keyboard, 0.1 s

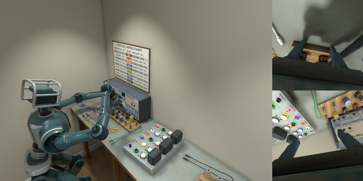R -126 668 1073, 43 87 26, -52 0 85, 110. L -250 957 1444, 28 90 -32, 76 0 65, 71. Base. Camera 1779, -1 44 90, 100 2 0

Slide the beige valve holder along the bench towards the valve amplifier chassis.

L> d5 s5
